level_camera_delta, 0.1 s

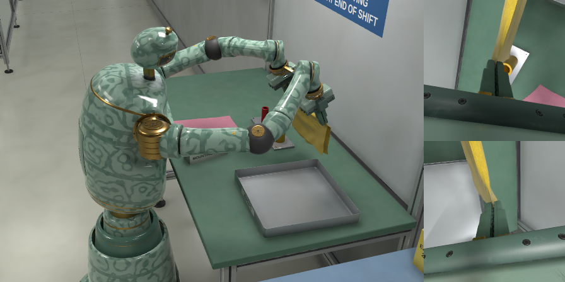R 385 800 1509, 38 91 17, 84 -41 34, 2. L 300 799 1706, 39 91 15, -84 42 -35, 2. Base. Camera 1048, 0 50 86, 100 0 0

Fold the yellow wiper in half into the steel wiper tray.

R500500502500500500499 L500500502500500500498 B503454457
